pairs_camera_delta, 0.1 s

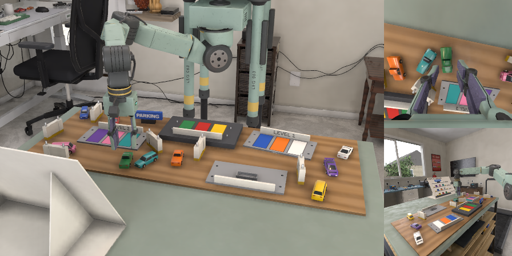R -194 38 1207, 0 89 45, -100 -4 9, 41. Base. Camera 646, -1 -90 -45

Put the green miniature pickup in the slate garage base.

position x=+1 y=+6 z=+3 rotation rx=+0.0 ry=-0.7 rz=-0.3 grip=-3 | base forward=+0 left=+0 turn_left=+0.0
